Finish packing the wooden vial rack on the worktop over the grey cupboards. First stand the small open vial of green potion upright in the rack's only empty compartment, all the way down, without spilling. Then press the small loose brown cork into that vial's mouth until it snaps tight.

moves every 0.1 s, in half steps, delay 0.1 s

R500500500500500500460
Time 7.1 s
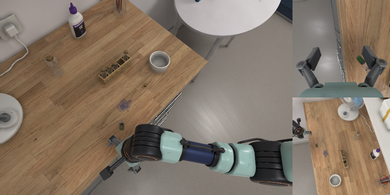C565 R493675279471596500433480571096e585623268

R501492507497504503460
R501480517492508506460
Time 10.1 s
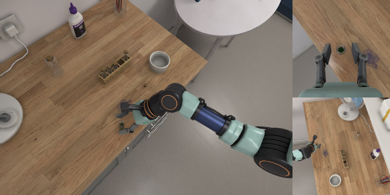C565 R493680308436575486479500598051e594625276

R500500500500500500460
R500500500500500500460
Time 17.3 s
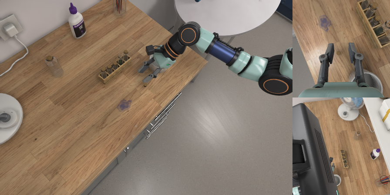C565 R513675357442577474459500591036e613627334

R506514495
hold
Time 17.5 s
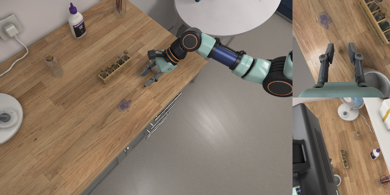C565 R514679356441577476462500593036e615626333

hold
hold
R500518500500500500492
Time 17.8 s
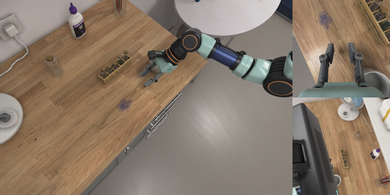C565 R515679356441577476462500593036e616626333

R502536499
R502540499
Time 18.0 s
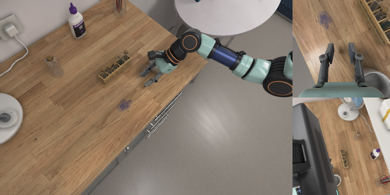C565 R515681356441577476462500592035e615626333

R502536499
R502522499
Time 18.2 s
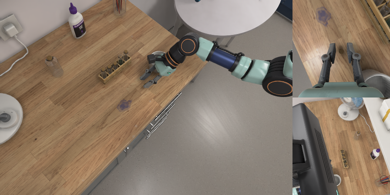C565 R515685355441577476462500592028e615626333

hold
hold
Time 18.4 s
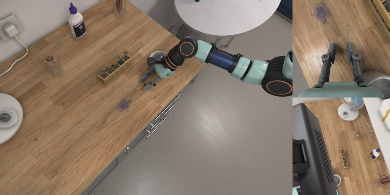C565 R515688355441577476462500592028e615627333

hold
R498500501500500500484
hold
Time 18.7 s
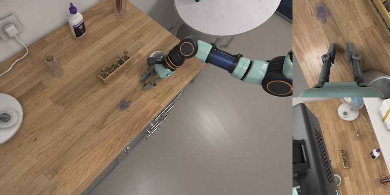C565 R515688355441577476462500592028e615627333

hold
hold
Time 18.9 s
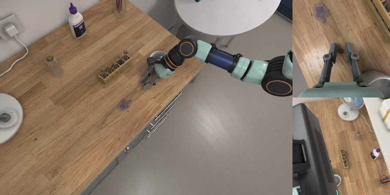C565 R515688355441577476462500592017e615627334

R500496500
R500478503
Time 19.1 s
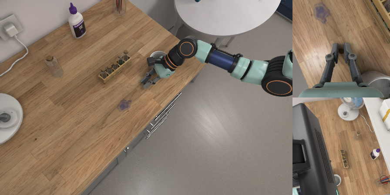C565 R515688355441577476462500592014e615627334

R495456507
R490434510
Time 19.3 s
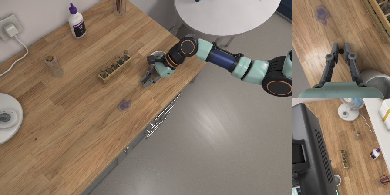C565 R515685356441577476462500592014e615626333

R487420516497502500500
R479422528
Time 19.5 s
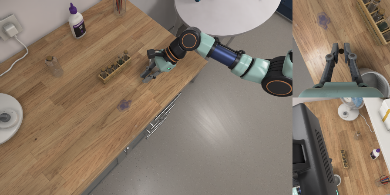C565 R514677357441577476462500593014e615627333

R467428542
R454454558500502500500
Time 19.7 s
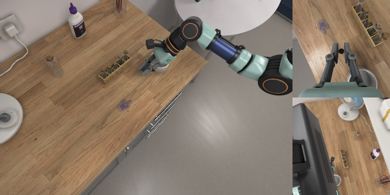C565 R511668361441577476463501593014e612627335

R446478567499502498500
R446492567499502498500
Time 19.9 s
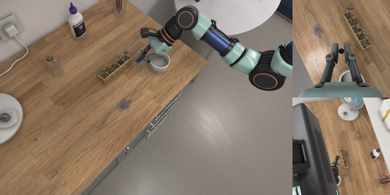C565 R506664367441577476464501593014e606627338

R452498565
R464502547500502500500
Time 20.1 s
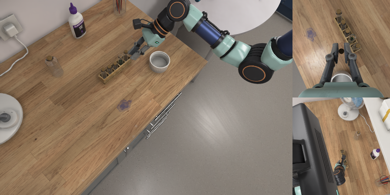C565 R500663375441577476464502593014e598626344

R477502532
R490502513
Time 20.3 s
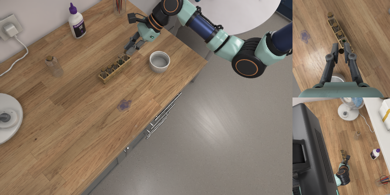C565 R496664379441577476465502594014e593625348

R497500505
hold
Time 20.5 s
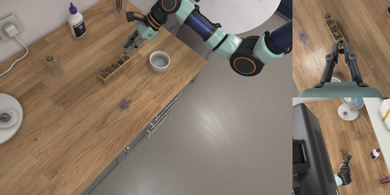C565 R495664381441577476465502594014e591625349

hold
R487504493
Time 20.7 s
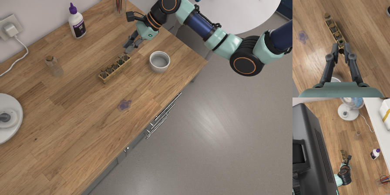C565 R495664381441577477465502594014e591625349

R473506489
R466506487
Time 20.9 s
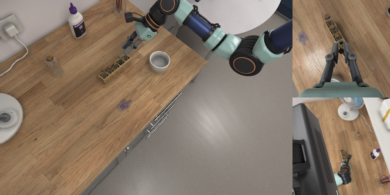C565 R493664380441577477465502594014e591625349

R470508488
R480508491
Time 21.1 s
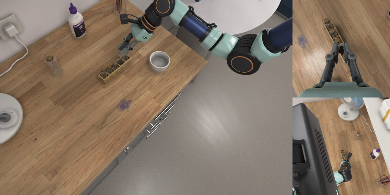C565 R489665378441577477465502594014e588624350

R492510496
R499512498
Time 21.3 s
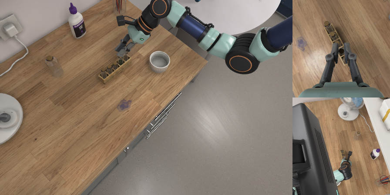C565 R488666378441577477465502594014e587624350

R500510500
R500508500
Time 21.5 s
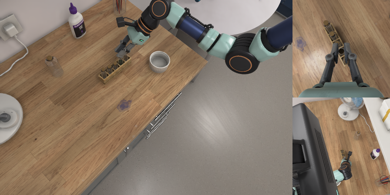C565 R488667377441577477465502594014e587624350

R500508500
R500506500
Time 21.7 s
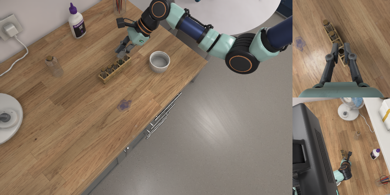C565 R487668378441577477465502594014e587624350

hold
hold
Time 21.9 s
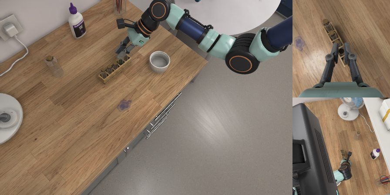C565 R488669377441577477465502594014e587624350

hold
R500500500500500500493
R500500500500500500493
R500500500500500500493
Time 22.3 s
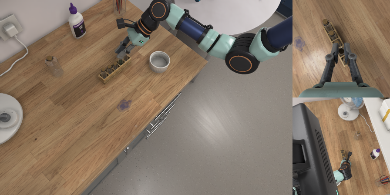C565 R487669378441577477465502594014e587624350

hold
R502502499
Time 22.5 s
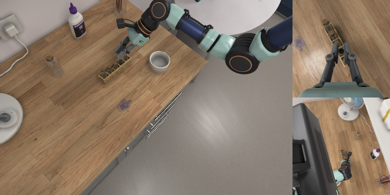C565 R487669378441577477465502594013e587624350

R502508499
R503512497
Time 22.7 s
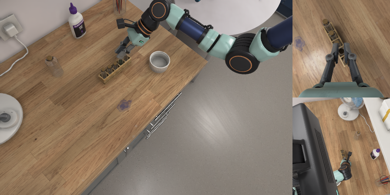C565 R488669377441577477465502594013e587624350

R505516496
R505518496
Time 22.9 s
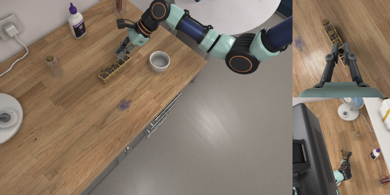C565 R487669378440577477465501594013e587624350

R505518496
R505514496
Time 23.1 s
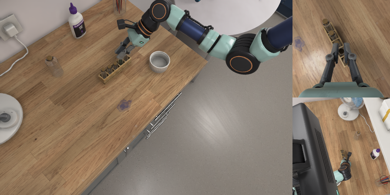C565 R487669377440576477465501594013e587624350

R503506497
R502502499
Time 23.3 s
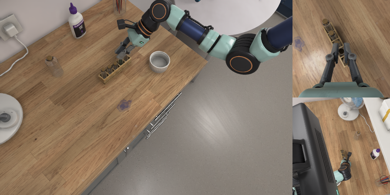C565 R488670377440576477465501594013e587624350

R500498500
R500494500
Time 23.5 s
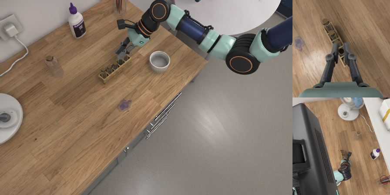C565 R488669377440577477465501594013e587624350

R498490501
R498492501
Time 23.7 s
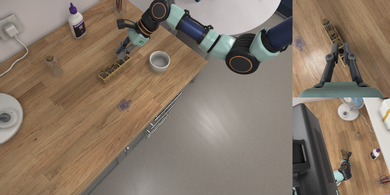C565 R488669377441577477465502594013e587624350

hold
hold
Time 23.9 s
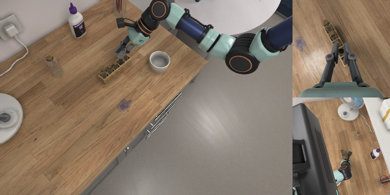C565 R487668378441577477465502594013e587624350

R500506500
R500512500
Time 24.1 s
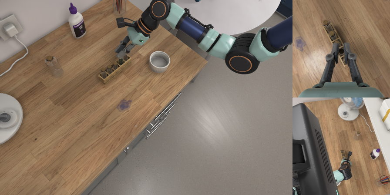C565 R487668378441577477465502594013e587624350

R500510500
hold
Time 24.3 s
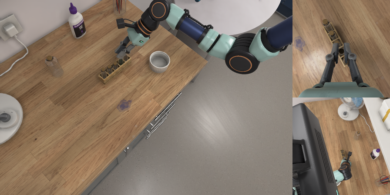C565 R487669378441577477465502594013e587624350

hold
R502502499500500500540
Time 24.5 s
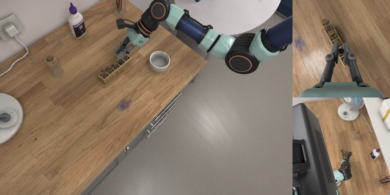C565 R487669378441577477465502594013e587624350

R502502499500500500540
R500502500500500500540
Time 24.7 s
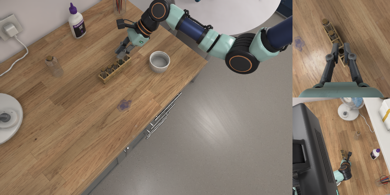C565 R487669378441577477465502594013e587624350

R500500500500500500540
R500500500500500500529
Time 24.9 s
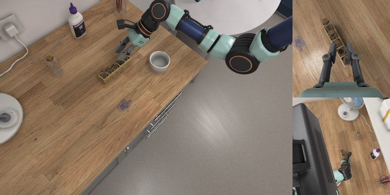C565 R488670377441577477465502594031e587624350

hold
hold
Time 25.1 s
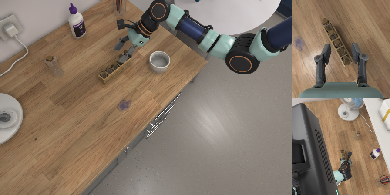C565 R488670377441577477465502594058e587624350

hold
R500496500
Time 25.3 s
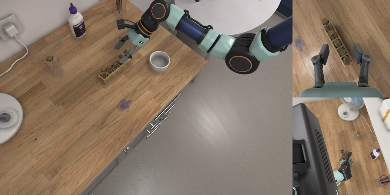C565 R488670377441577477465502594060e587624350

R500478500
R504460502
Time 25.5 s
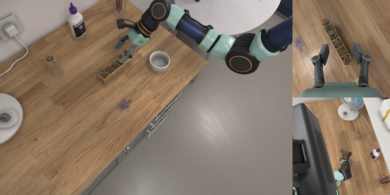C565 R488669377441577477465502594060e587624350

R518444506
R533436512
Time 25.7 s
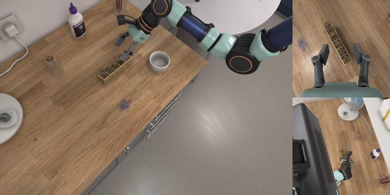C565 R488665378441577477465501594060e587624350

R541442516
R541450516
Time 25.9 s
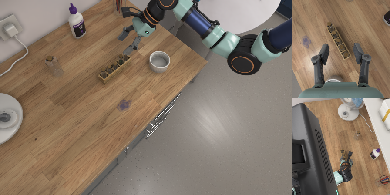C565 R493656379440577477465501594060e589624350

R533462512
R522476508
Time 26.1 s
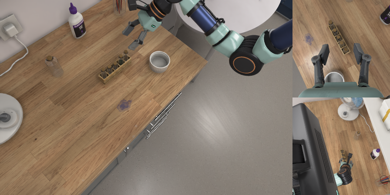C565 R497651381440577477465501594060e591625350

R511490504
hold
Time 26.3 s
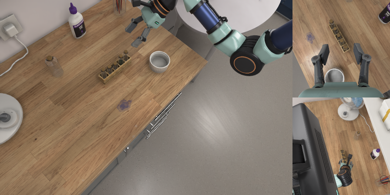C565 R499649382440577477465501594060e592625350

hold
hold
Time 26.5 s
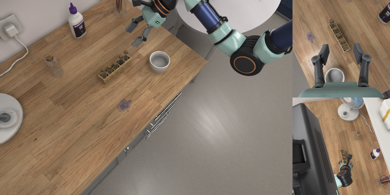C565 R499649382441577477465502594060e592625350

hold
hold
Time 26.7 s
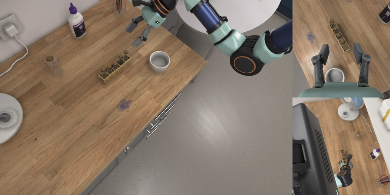C565 R499649382441577477465502594060e592625350

hold
hold
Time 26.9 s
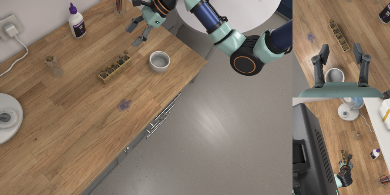C565 R499649382441577477465502594060e592625350

hold
hold
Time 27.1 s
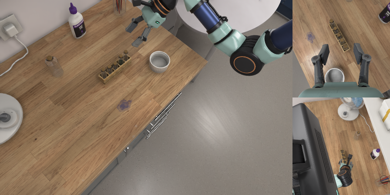C565 R499649382441577477465502594060e592625350

done
